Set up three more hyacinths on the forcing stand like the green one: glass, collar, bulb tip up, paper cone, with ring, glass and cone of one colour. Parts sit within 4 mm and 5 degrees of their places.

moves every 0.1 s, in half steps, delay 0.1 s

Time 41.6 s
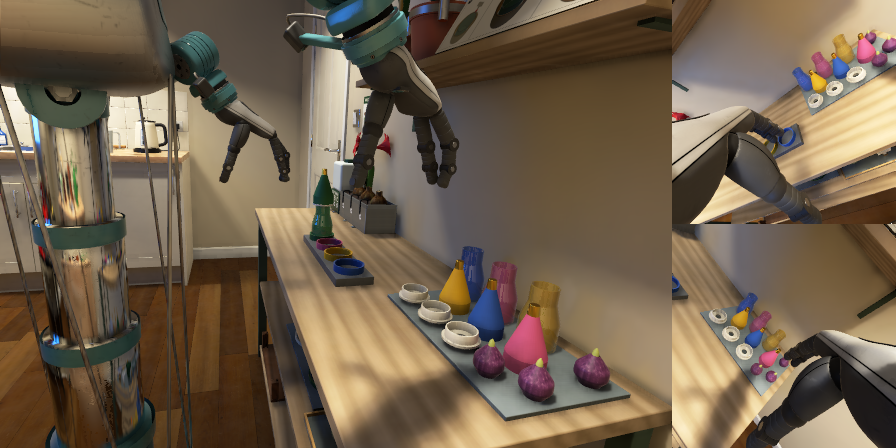C514 R520511360500600500586500551096t515488623i521606624m504606625e448454298 L464521429500600500414500449096t515512623i521394624m504394625e379476453

hold
R508504498500504500500t500506501i500494501m500494500 L493498512
R517512493500508500500t500511501i500489501m500488500 L485496533
R530520491500512500500t500511501i500488501m500488500 L471496559
R539524487500518500500t500512500i500488500m500488500 L460494583
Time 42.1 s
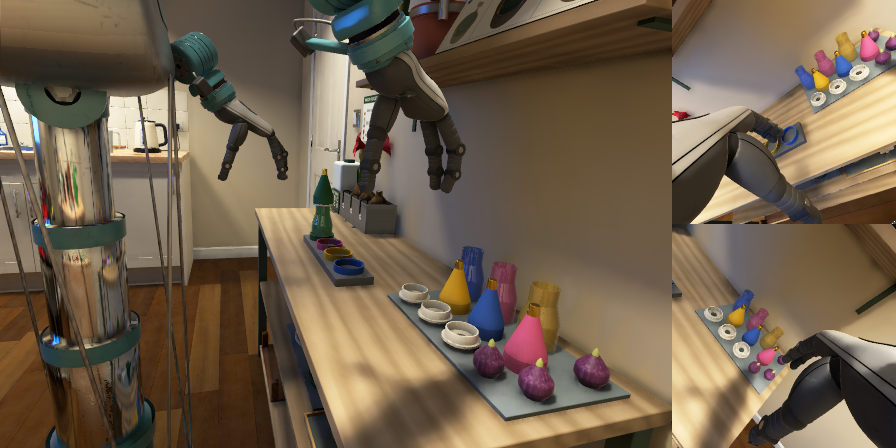C514 R524513359500600500589500547083t515498624i521595626m504596625e449456300 L461521435500600500414500449096t515512623i521394624m504394625e375476458

R548528482500522500500t500503500i500499500m500499500 L453492597e444488576
R552532478500524500500t500512501i500493501m500496500 L452492603e442480583
R555536477500526500500t500503500i500498500m500497500 L452492603e441474582
R555538477500528500500t500504500m500495500 L450490603e441466577
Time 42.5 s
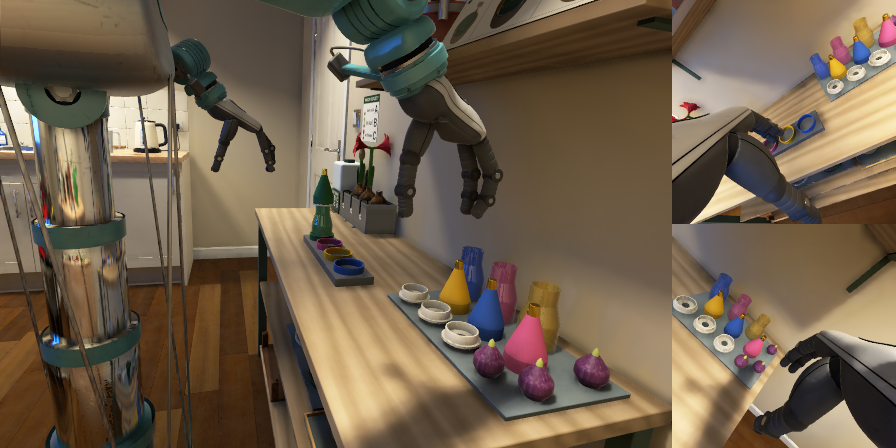C514 R535520355499600500595501531066t515508625i521588626m504590625e452460307 L451519456500600500414500449096t515512623i521394624m504394625e362472474

R556536475499528497500i500499499m500495500 L450490603e441458577
R554536475499526497500t500502500m500498500 L450492603e444450576
R552536475498526499500t501519498i500488499m500494499 L452492603
R550536474498526499500t500500499i500499500m500499500 L450492603
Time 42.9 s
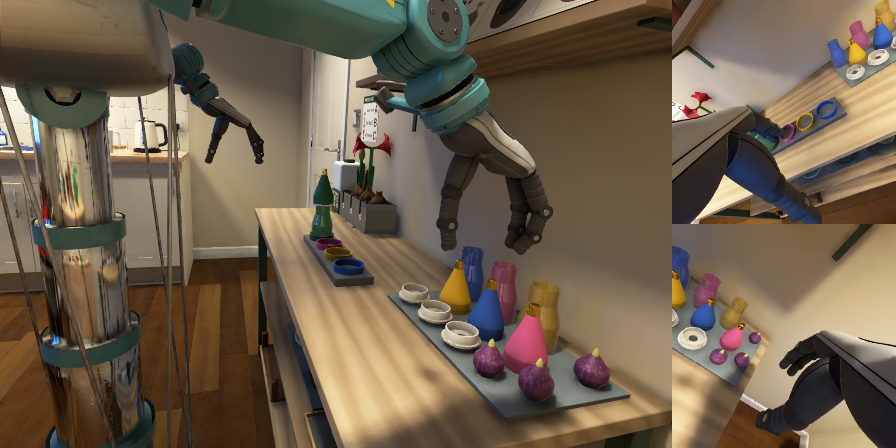C514 R546527350500600500599500511058t515512625i521584625m504585625e458465316 L440517478500600500414500449096t515512623i521394624m504394625e350462491

R546532477500524500500t500496500i500501500 L453490602
R541530479500522500500 L452490599
R534524482499520497500 L459492585
R525520486499516497500 L471494564
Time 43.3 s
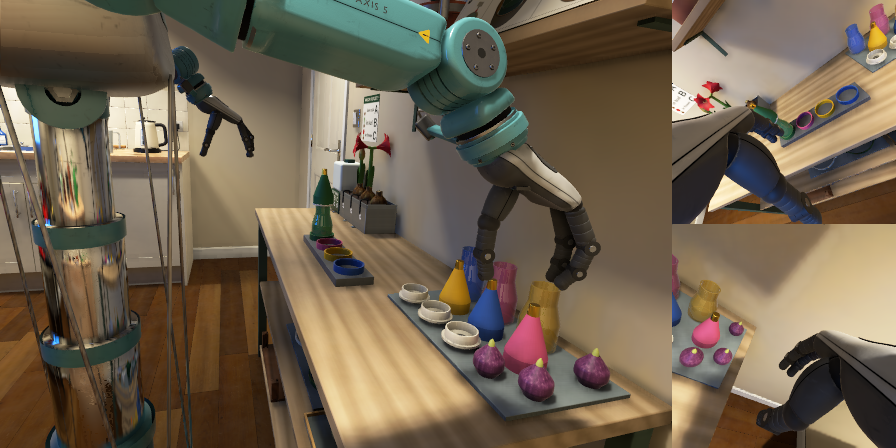C514 R555534345500600500600500495061t515509625i521585625m504585625e464466325 L431515498500600500414500449096t515512623i521394624m504394625e341447503

R515512492 L482496538
R507504495
hold
R500500500500502500500
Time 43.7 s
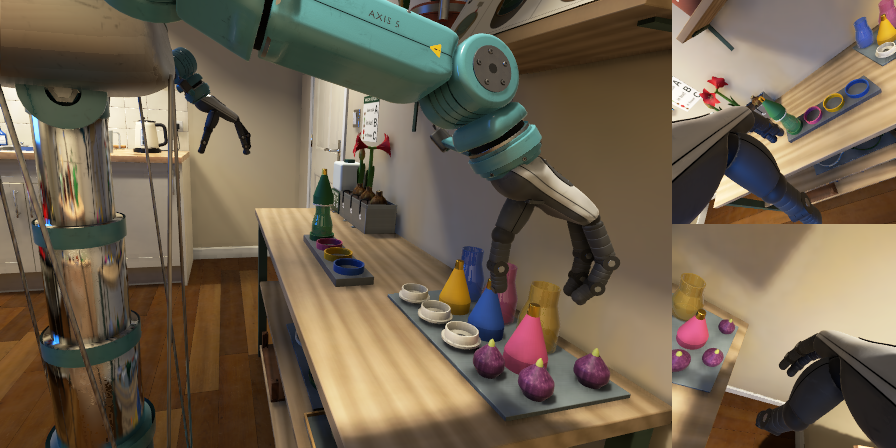C514 R557535344500600500600500491062t515508625i521585625m504585625e466466327 L428514503500600500414500449096t515512623i521394624m504394625e339442505

L500502500
R500500500500500500500
L500500500
hold
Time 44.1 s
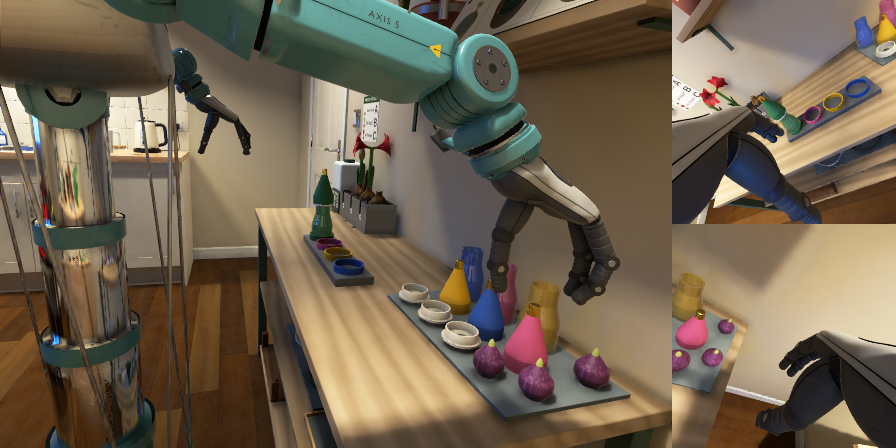C514 R557535344500600500600500491062t515508625i521585625m504585625e466466327 L428514503500600500414500449096t515512623i521394624m504394625e339443505

B501501501
B508506507
B519516516
B530526526
B537532533
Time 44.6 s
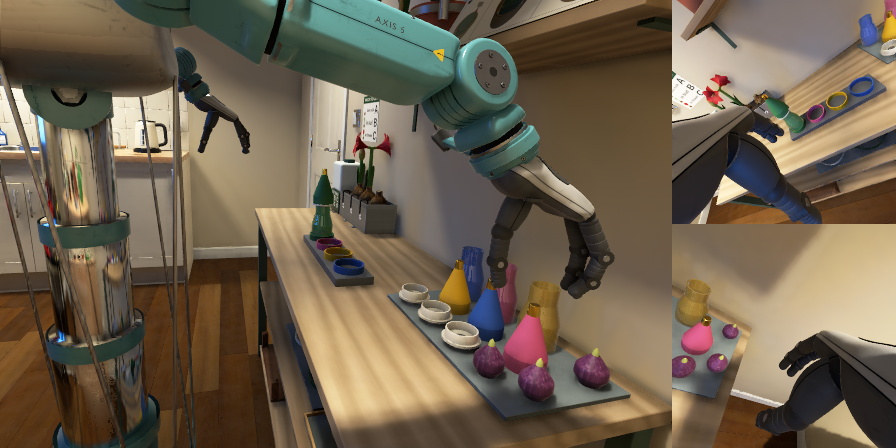C514 R561536355500600501600500494062t515508625i521585625m504585625e472466339 L427514510500600501416500446096t515512623i521394624m504394625e337443512

B540535536
B538533533
B532527527
B521518519
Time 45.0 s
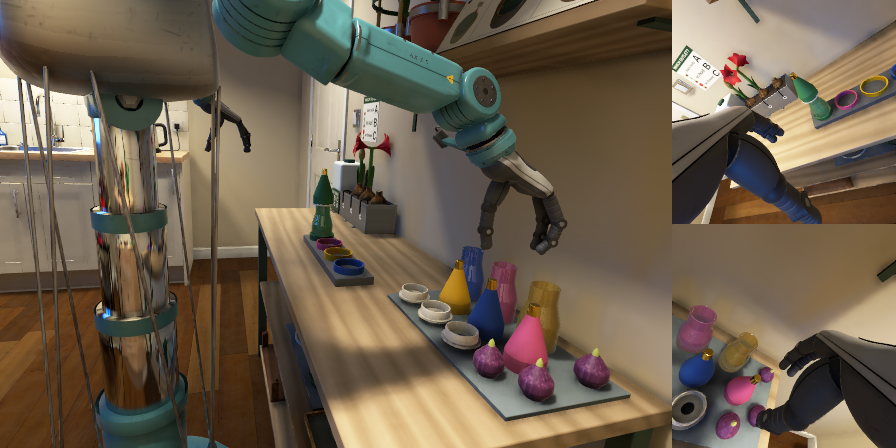C514 R571535395500600500600500504062t515508625i521585625m504585625e484466367 L422515535500600500422500438096t515512623i521394624m504394625e333443526

B509508509
hold
hold
R500500497
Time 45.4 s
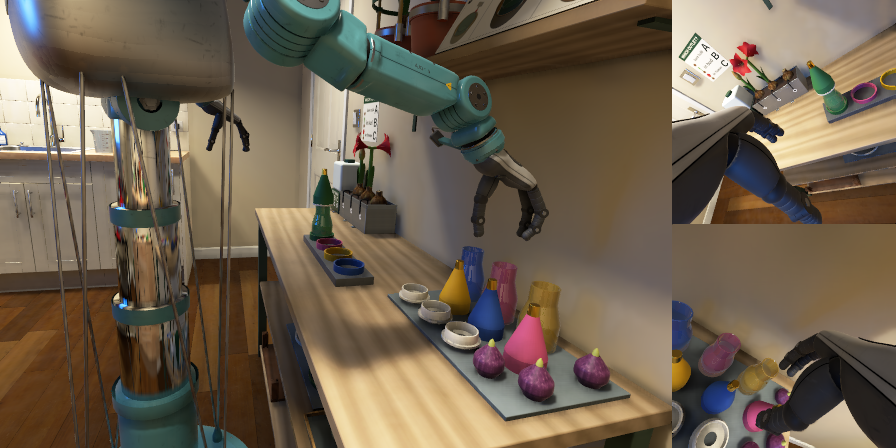C514 R573535403500600500600500507062t515508625i521585625m504585625e485466371 L420514540500600500423500436096t515512623i521394624m504394625e332443527

hold
hold
hold
hold
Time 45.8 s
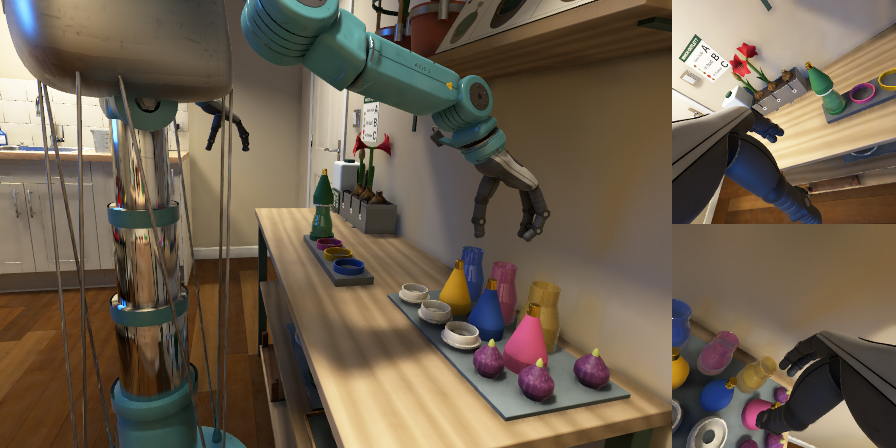C514 R573535403500600500600500507062t515508625i521585625m504585625e485466371 L420515540500600500423500436096t515512623i521394624m504394625e332443527

hold
hold
hold
hold
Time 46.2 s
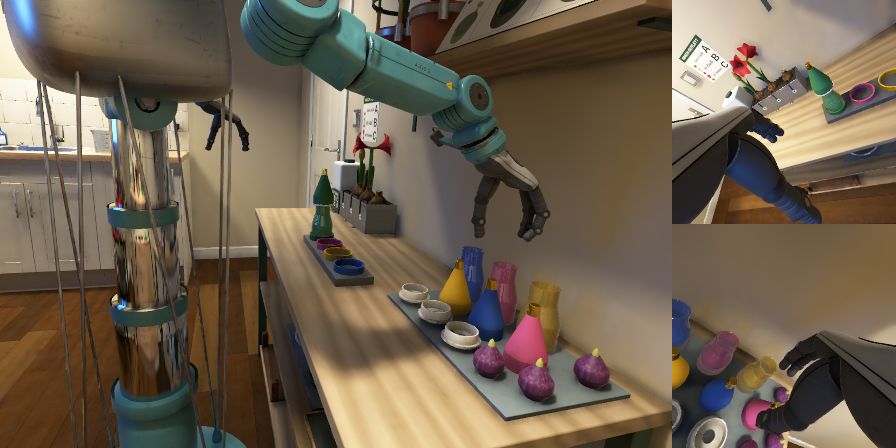C514 R573535403500600500600500507062t515508625i521585625m504585625e485466371 L420514540500600500423500436096t515512623i521394624m504394625e332443527

L500502500
Re500506497 L500506500e498510496
L500510500e498516493
R500498500e498514493 L500514500e498518493
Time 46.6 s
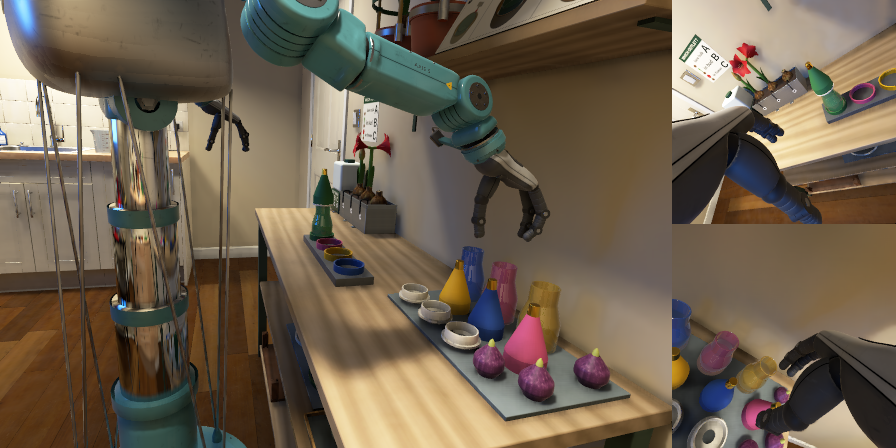C514 R573536403500600500600500507062t515508625i521585625m504585625e485467371 L420515540500600500423500436096t515512623i521394624m504394625e332444527

Re499514492 L500514500e499520494
Re499518492 L500518500e499524494
Re497520490 L500522500e499526494
Re498522489 L500526500e499530494
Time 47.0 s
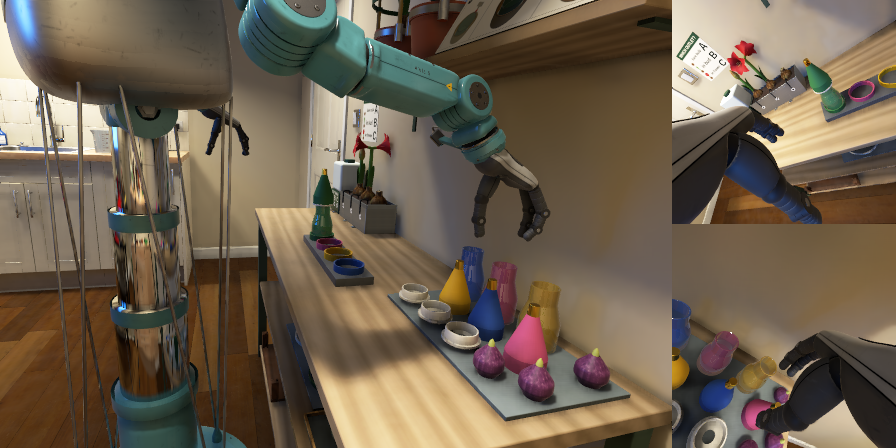C514 R573535403500600500600500507062t515508625i521585625m504585625e485471369 L420519540500600500423500436096t515512623i521394624m504394625e331449525

Re498526489 L500528500e499532494
Re498528489 L500530500e498534496
Re500530487 L500532500e498536496
Re502530487 L500534500e499540494
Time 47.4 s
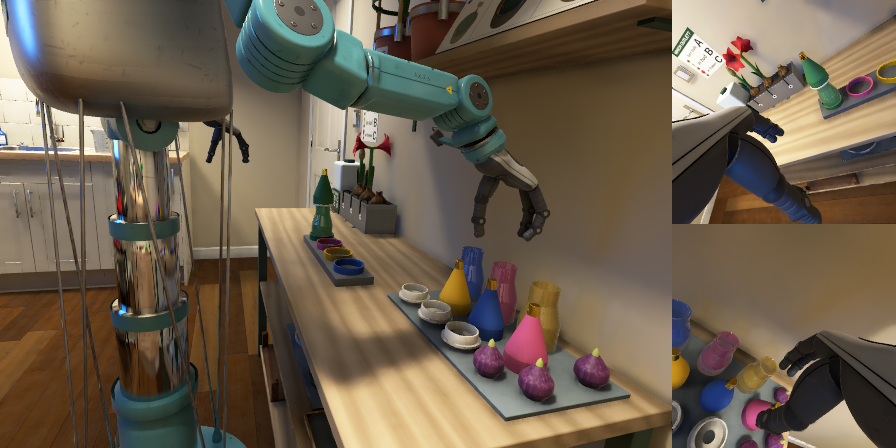C514 R573535403500600500600500507062t515508625i521585625m504585625e485476367 L420525540500600500423500436096t515512623i521394624m504394625e331456524

Re502532487 L500536500e499542494
R500498500e504534488 L500540500e499544494
Re504536488 L501542498e499546494
Re506536489 L500542500e501546496
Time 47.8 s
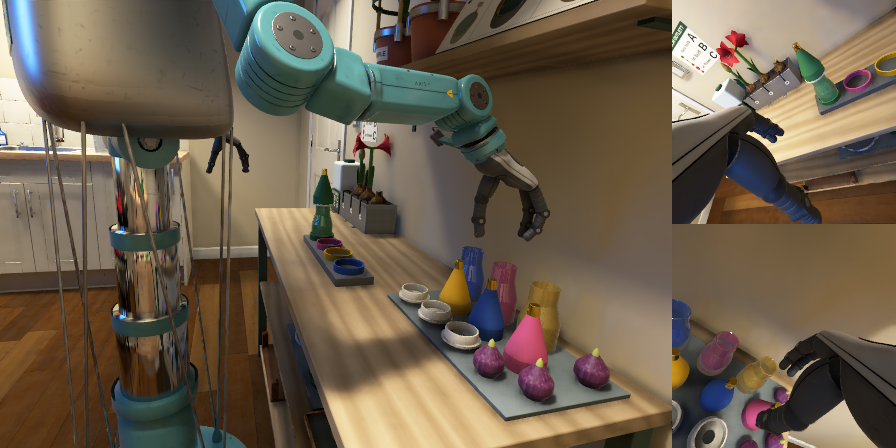C514 R573535403500600500600500507062t515508625i521585625m504585625e485484364 L420533540500600500423500436096t515512623i521394624m504394625e331466523

Re506536489 L500544500e499546494
Re507536490 L500546500e499546494
Re507534490 L500546500e499548494
Re509534492 L500548500e500548493
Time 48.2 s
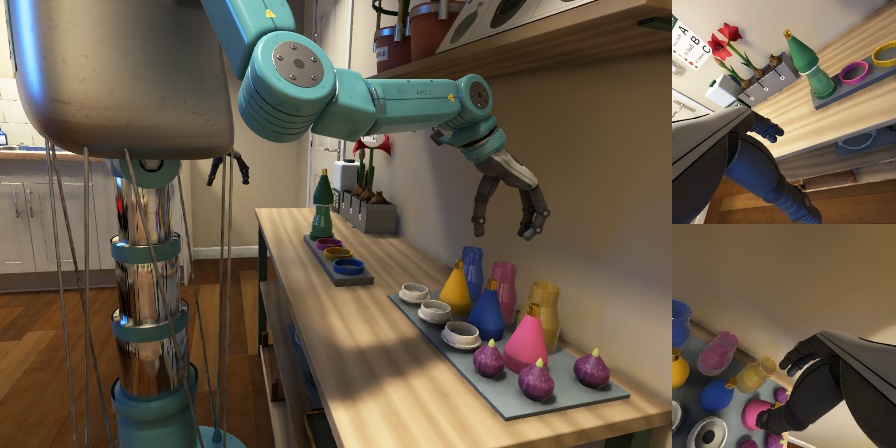C514 R573535403500600500600500507062t515508625i521585625m504585625e487491362 L420543540500600500423500436096t515512623i521394624m504394625e331476522

Re509534492 L500548500e500548493
Re510534493 L500546500e499546494
Re510534493 L500544500e501546496
Re512534494 L500542500e501546496
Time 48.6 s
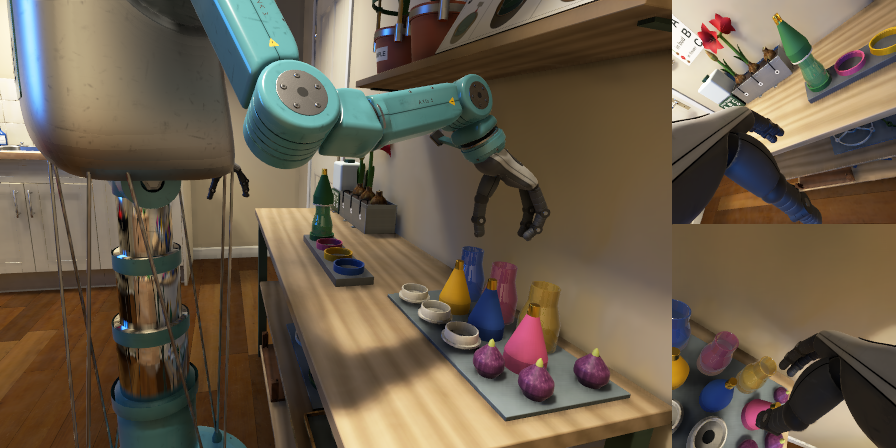C514 R573535403500600500600500507062t515508625i521585625m504585625e488497361 L420552540500600500423500436096t515512623i521394624m504394625e331483521

Re512534494 L500544500e499546494
Re514532495 L500544500e501546496
Re514532495 L500542500e501544496
Re515532496 L500540500e500542497
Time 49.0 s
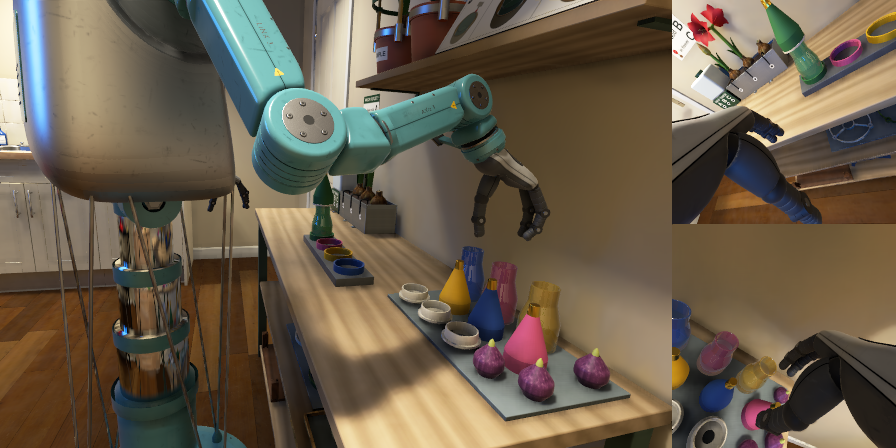C514 R573535403500600500600500507062t515508625i521585625m504585625e491505359 L420562540500600500423500436096t515512623i521394624m504394625e331495520

Re515532496 L500542500e500544497
Re517532498 L500542500e501544496
Re517530498 L500540500e501544496
Re517530498 L500538500e500542497
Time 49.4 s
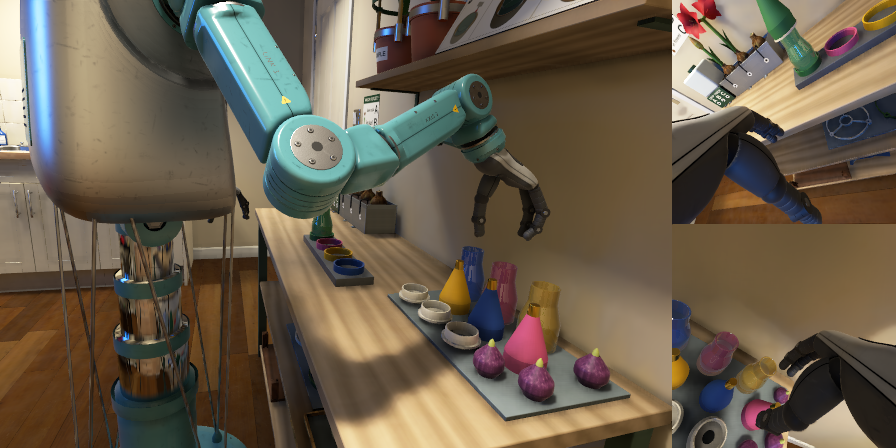C514 R573535403500600500600500507062t515508625i521585625m504585625e495512359 L420571540500600500423500436096t515512623i521394624m504394625e331504519

Re518530499 L500536500e500540497
R500502500e518530499 L500534500e500540497
R500502500e517526498 L500532500e500536497
Re516522499 L500528500e499532494
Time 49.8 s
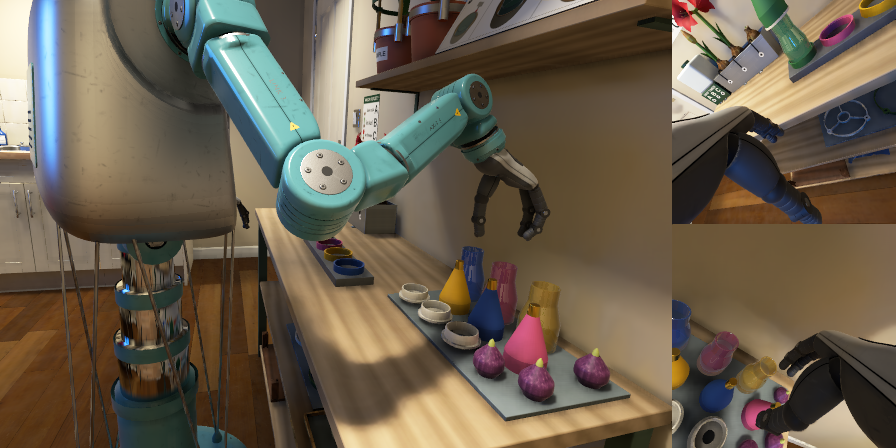C514 R573535403500600500600500507062t515508625i521585625m504585625e498518358 L420578540500600500423500436096t515512623i521394624m504394625e331513518

Re513518500 L500524500e499528494
Re512516501 L498524499e500526493
R500502500e509514502 L500522500e500522493
Re507512500 L500518500e502520494
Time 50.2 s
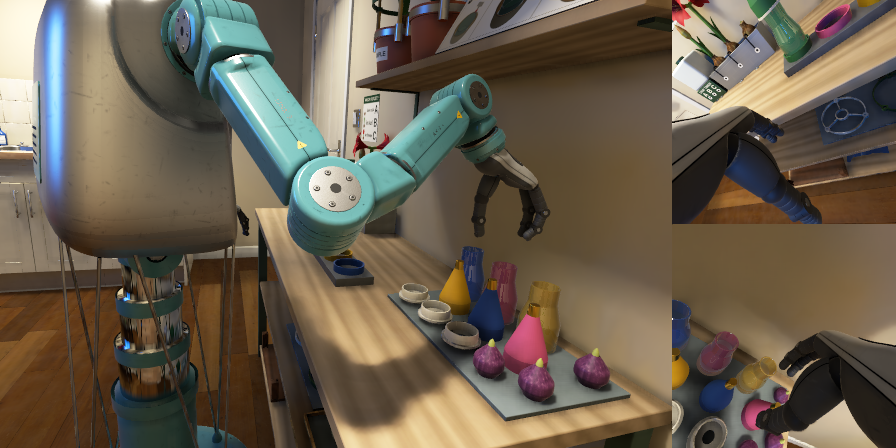C514 R573535403500600500600500507062t515508625i521585625m504585625e501522358 L420584540500600500423500436096t515512623i521394624m504394625e331518517

L500514500e500516493
L500510500e500514493
R500502500 L500506500e500512493
L500504500e500508493
